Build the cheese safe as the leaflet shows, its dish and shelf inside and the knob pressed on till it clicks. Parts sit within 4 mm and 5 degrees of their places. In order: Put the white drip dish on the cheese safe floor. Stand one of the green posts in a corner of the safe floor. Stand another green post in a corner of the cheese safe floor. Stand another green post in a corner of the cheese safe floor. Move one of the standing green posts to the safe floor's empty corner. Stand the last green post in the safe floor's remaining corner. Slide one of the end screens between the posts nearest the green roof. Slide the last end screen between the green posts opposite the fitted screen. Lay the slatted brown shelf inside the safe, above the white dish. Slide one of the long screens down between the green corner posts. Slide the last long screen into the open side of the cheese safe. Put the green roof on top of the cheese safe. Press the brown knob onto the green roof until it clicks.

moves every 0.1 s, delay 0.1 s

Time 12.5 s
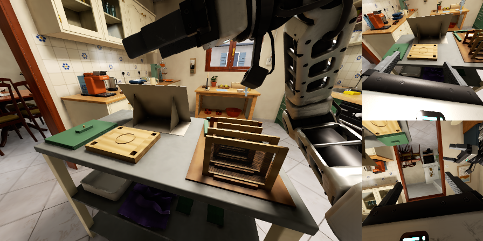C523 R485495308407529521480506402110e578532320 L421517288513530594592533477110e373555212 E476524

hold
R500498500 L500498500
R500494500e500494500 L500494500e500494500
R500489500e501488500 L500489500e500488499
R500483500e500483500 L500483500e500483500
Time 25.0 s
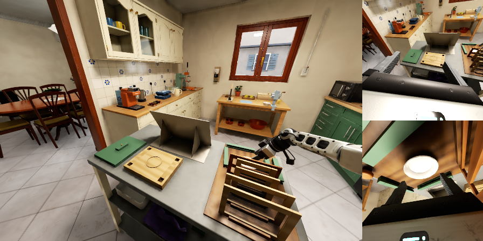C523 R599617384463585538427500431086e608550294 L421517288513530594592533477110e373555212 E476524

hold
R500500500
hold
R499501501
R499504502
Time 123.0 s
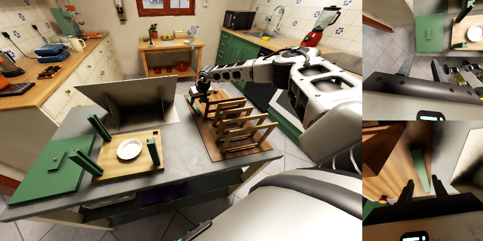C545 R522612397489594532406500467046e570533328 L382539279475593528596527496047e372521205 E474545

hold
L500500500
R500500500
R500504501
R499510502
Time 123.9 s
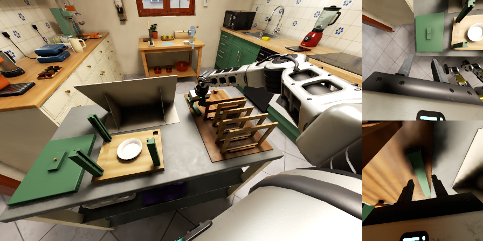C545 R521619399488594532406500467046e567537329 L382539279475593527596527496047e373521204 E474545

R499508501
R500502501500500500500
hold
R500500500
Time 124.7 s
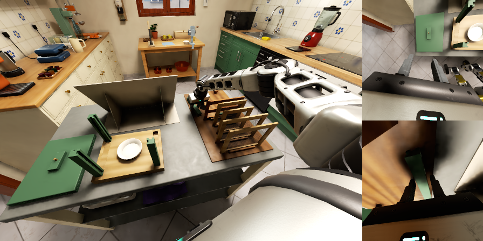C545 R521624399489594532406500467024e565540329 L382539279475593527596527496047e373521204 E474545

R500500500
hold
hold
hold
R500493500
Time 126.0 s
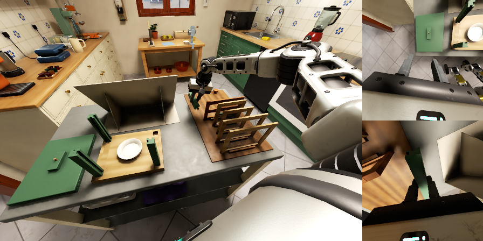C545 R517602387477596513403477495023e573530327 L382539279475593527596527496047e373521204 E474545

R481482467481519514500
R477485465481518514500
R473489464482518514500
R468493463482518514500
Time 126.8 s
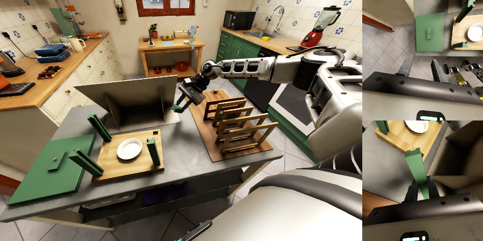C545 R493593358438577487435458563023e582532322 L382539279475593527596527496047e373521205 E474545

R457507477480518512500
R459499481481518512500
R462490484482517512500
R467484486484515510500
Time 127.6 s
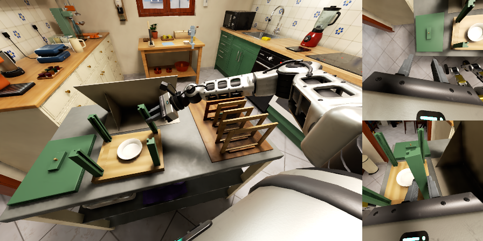C545 R462591342413548490481486597023e575540326 L382539279475593527596527496047e373521204 E474545

hold
hold
hold
R501502500
R502504500
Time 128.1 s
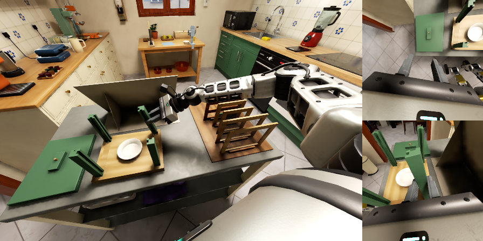C545 R462592342413548490481485597023e575541325 L382539279475593527596527496047e373521204 E474545

R502504500
R501504500
R501504500
R500503500
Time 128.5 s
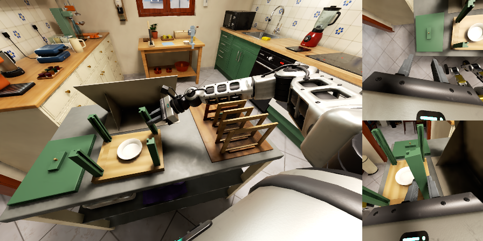C545 R463594342413548490481485597023e575542325 L382539279475593527596527496047e373521204 E474545

R499502499499500501500
R499501499498500501500
R500501500497500502500
R502500503496500503500
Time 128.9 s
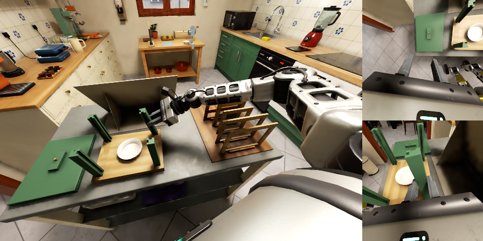C545 R463595342412547489481487597023e575544325 L382539279475593527596527496047e373521204 E474545

R504501505493500505500
R505502507492500506500
R505504507492500505500
R504504507493500504500
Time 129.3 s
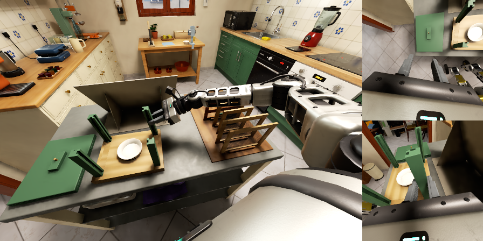C545 R464595344409540485482494598023e576549323 L382539279475593527596527496047e373521204 E474545

R503505504496500503500
R502505502
R500506501
R500508501
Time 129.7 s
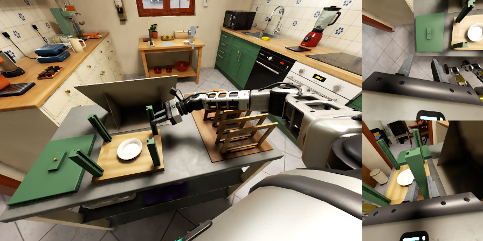C545 R466597346408534483482500598023e576554322 L382539279475593527596527496047e373521204 E474545

R500506500500500500500
hold
R500502500
hold
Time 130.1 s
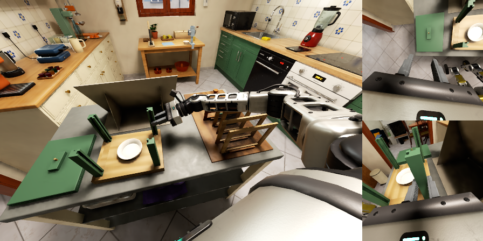C545 R466599346408534483482500598023e575555322 L382539279475593527596527496047e372521205 E474545

hold
R500502500500500500523
hold
hold
hold
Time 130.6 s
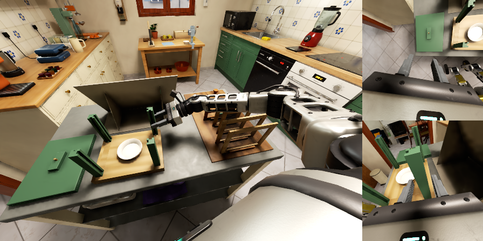C545 R466600346408534483482500598046e575555322 L382539279475593527596527496047e373521204 E474545

hold
hold
hold
hold
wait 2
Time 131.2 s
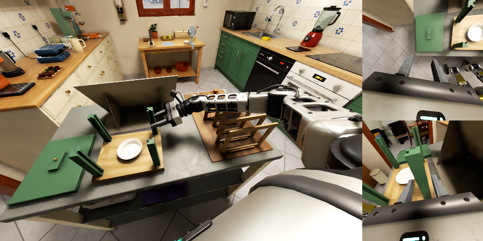C545 R466600346408534483482500598046e575555322 L382539279475593527596527496047e373521204 E474545

R506497502
R514493503
R520486503
R522478501
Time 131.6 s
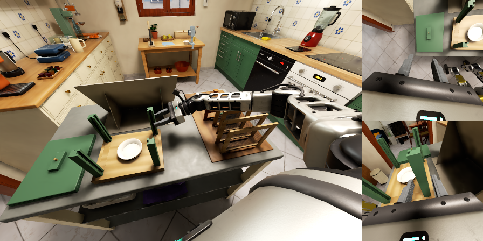C545 R470598347408534483482500598046e577554321 L382539279475593527596527496047e373521204 E474545

R513467494
R501458487
R493453484
R490451483
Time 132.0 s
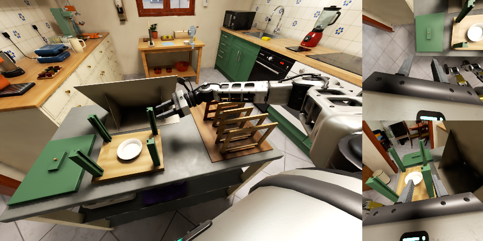C545 R473582344408534483482500598046e585546319 L382539279475593527596527496047e372521204 E474545

R490451482
R492452481
R495458483
R497465485
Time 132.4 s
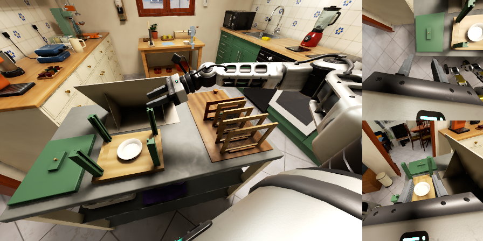C545 R470561336408534483482500598046e587536319 L382539279475593527596527496047e373521204 E474545

R499476489
R499486493
R500494497
hold
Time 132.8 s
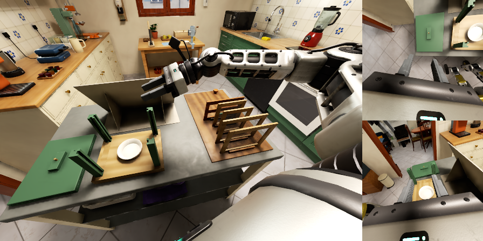C545 R469552332408534483482500598046e588530319 L382539279475593527596527496047e373521204 E474545

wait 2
E501500
E515500
E541499
E574498
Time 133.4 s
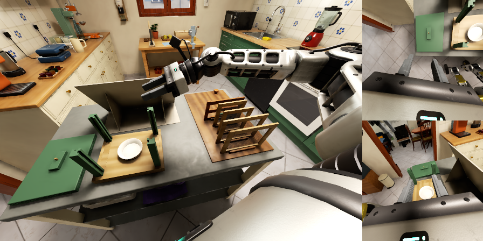C545 R471552332407534484483500599046e590530317 L383539280475593528596527495047e372521206 E474545

E606498
E630497
E645497
E647497
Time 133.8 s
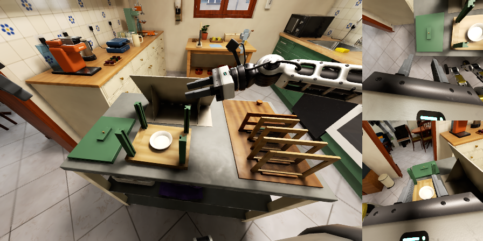C544 R511552335408534520522500598046e616530276 L410539320487593535587527459047e372522256 E497545

E638497
E617498
E588498
E553499
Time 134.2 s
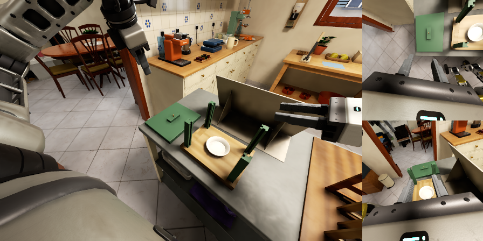C544 R568553308436534569573500568046e620530200 L477539354510593536548527417047e409522322 E531544

hold
hold
hold
hold
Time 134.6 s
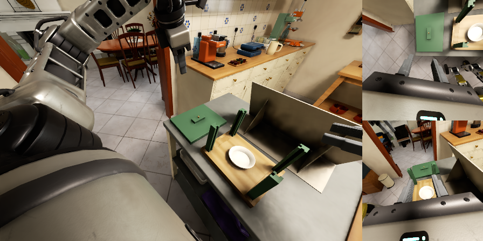C543 R581553294450534579584500554046e613530179 L499539355516593534532527409047e427522337 E542544

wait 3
B500500495
B500500487
B500500477
L501500500 B500500468
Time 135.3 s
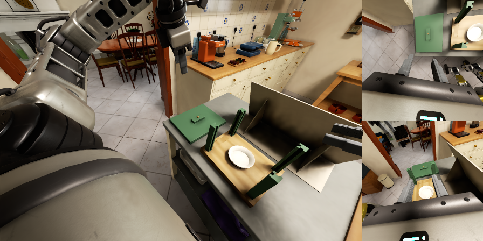C543 R581553294450534579585500553046e613530178 L500539355516593534532527409047e427522337 E542544

B500500459
L501500500 B500500451
R501500499 L501500500500501500500 B500500444
B500500438
